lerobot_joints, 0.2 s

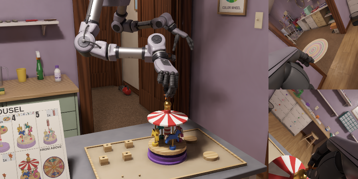R joints -16 27 105 -21 -75 64, 361 -519 267, -6 -26 -97, 60 -78 17, 2, tips 15 39 124, 21 58 125, 5 55 125, -12 43 56, -28 40 50. L joints -29 31 131 12 -59 25, 359 351 311, 7 0 -100, -100 -2 -7, 96, tips 15 12 123, 26 -105 124, 5 -106 125, -16 -106 122, -40 -102 103. Torso joints 736. Base. Camera 483 -1648 612, -21 94 -28, 98 21 -2
{"right_j1.pos": -16.1, "right_j2.pos": 26.6, "right_j3.pos": 105.3, "right_j4.pos": -21.4, "right_j5.pos": -74.8, "right_j6.pos": 63.7, "right_grip.pos": 2, "right_thumb_x.pos": 14.8, "right_thumb_y.pos": 39.3, "right_thumb_z.pos": 124.1, "right_index_x.pos": 21.4, "right_index_y.pos": 57.9, "right_index_z.pos": 124.7, "right_middle_x.pos": 5.0, "right_middle_y.pos": 54.8, "right_middle_z.pos": 125.4, "right_ring_x.pos": -11.8, "right_ring_y.pos": 42.8, "right_ring_z.pos": 55.8, "right_little_x.pos": -27.7, "right_little_y.pos": 40.0, "right_little_z.pos": 50.4, "left_j1.pos": -28.5, "left_j2.pos": 31.2, "left_j3.pos": 131.2, "left_j4.pos": 11.6, "left_j5.pos": -59.4, "left_j6.pos": 24.5, "left_grip.pos": 100, "left_thumb_x.pos": 15.0, "left_thumb_y.pos": 12.0, "left_thumb_z.pos": 123.1, "left_index_x.pos": 25.9, "left_index_y.pos": -105.4, "left_index_z.pos": 124.4, "left_middle_x.pos": 5.0, "left_middle_y.pos": -106.2, "left_middle_z.pos": 125.3, "left_ring_x.pos": -16.1, "left_ring_y.pos": -106.3, "left_ring_z.pos": 121.7, "left_little_x.pos": -39.7, "left_little_y.pos": -102.0, "left_little_z.pos": 103.2, "t1.pos": 736.0, "forward.pos": 0.0, "left.pos": 0.0, "turn_left.pos": 0.0}

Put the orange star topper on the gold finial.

{"right_j1.pos": -16.1, "right_j2.pos": 26.5, "right_j3.pos": 105.2, "right_j4.pos": -21.5, "right_j5.pos": -74.7, "right_j6.pos": 63.7, "right_grip.pos": 0, "right_thumb_x.pos": 14.8, "right_thumb_y.pos": 38.2, "right_thumb_z.pos": 124.1, "right_index_x.pos": 21.4, "right_index_y.pos": 58.9, "right_index_z.pos": 124.7, "right_middle_x.pos": 5.0, "right_middle_y.pos": 55.8, "right_middle_z.pos": 125.4, "right_ring_x.pos": -11.7, "right_ring_y.pos": 42.9, "right_ring_z.pos": 55.8, "right_little_x.pos": -27.4, "right_little_y.pos": 39.6, "right_little_z.pos": 50.8, "left_j1.pos": -28.5, "left_j2.pos": 31.3, "left_j3.pos": 131.2, "left_j4.pos": 11.6, "left_j5.pos": -59.4, "left_j6.pos": 24.6, "left_grip.pos": 100, "left_thumb_x.pos": 15.0, "left_thumb_y.pos": 11.9, "left_thumb_z.pos": 123.1, "left_index_x.pos": 25.9, "left_index_y.pos": -105.4, "left_index_z.pos": 124.4, "left_middle_x.pos": 5.0, "left_middle_y.pos": -106.2, "left_middle_z.pos": 125.3, "left_ring_x.pos": -16.1, "left_ring_y.pos": -106.3, "left_ring_z.pos": 121.7, "left_little_x.pos": -39.7, "left_little_y.pos": -102.0, "left_little_z.pos": 103.2, "t1.pos": 736.0, "forward.pos": 0.0, "left.pos": -0.2, "turn_left.pos": 0.0}
